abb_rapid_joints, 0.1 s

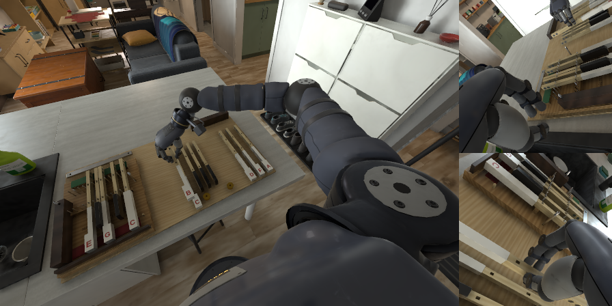R joints 77 39 -88 91 105 -53 -43, 529 -76 1007, 0 3 -100, 8 100 3, 6, tips 15 36 124, 24 57 125, 6 58 125, -10 42 56, -22 42 51. L joints 73 75 -68 70 137 -80 -78, 520 440 1132, 11 -27 -96, -35 89 -29, 14, tips 15 -32 124, 23 -61 125, 6 -61 125, -10 -40 66, -21 -39 59. Torso joints 796. Base. Camera 113 -42 1500, 51 -34 -79, -55 -83 0
T_ROB_R: MoveAbsJ [76.9,39.3,-88.1,91.2,105.3,-52.9,-43.1], vmax, fine, tool0;
T_ROB_R: g_MoveTo 6.5;
T_ROB_R: Set_thumb [14.8,36.1,124.3];
T_ROB_R: Set_index [23.7,57.4,125.3];
T_ROB_R: Set_middle [6.4,57.8,125.2];
T_ROB_R: Set_ring [-10.5,42.2,55.8];
T_ROB_R: Set_little [-22.1,42.1,50.8];
T_ROB_L: MoveAbsJ [72.9,74.9,-68.4,69.6,136.7,-79.9,-78.5], vmax, fine, tool0;
T_ROB_L: g_MoveTo 14.1;
T_ROB_L: Set_thumb [14.8,-32.2,124.4];
T_ROB_L: Set_index [23.4,-61.2,125.4];
T_ROB_L: Set_middle [5.8,-61.3,124.9];
T_ROB_L: Set_ring [-9.8,-40.3,66.1];
T_ROB_L: Set_little [-21.5,-39.4,59.5];
Set_torso [795.6];
Set_base [0.0,0.0,0.0];

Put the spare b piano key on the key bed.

T_ROB_R: MoveAbsJ [79.2,30.3,-88.7,87.6,102.6,-51.9,-36.4], vmax, fine, tool0;
T_ROB_R: g_MoveTo 0.0;
T_ROB_R: Set_thumb [16.8,50.6,119.5];
T_ROB_R: Set_index [22.2,51.0,123.2];
T_ROB_R: Set_middle [5.8,51.5,122.6];
T_ROB_R: Set_ring [-10.2,42.0,55.9];
T_ROB_R: Set_little [-21.6,42.1,50.6];
T_ROB_L: MoveAbsJ [73.0,74.9,-68.4,69.6,136.8,-80.0,-78.4], vmax, fine, tool0;
T_ROB_L: g_MoveTo 13.9;
T_ROB_L: Set_thumb [15.0,-32.8,124.4];
T_ROB_L: Set_index [23.3,-61.1,125.4];
T_ROB_L: Set_middle [5.8,-61.4,124.9];
T_ROB_L: Set_ring [-9.8,-40.3,65.6];
T_ROB_L: Set_little [-20.7,-38.9,59.6];
Set_torso [794.6];
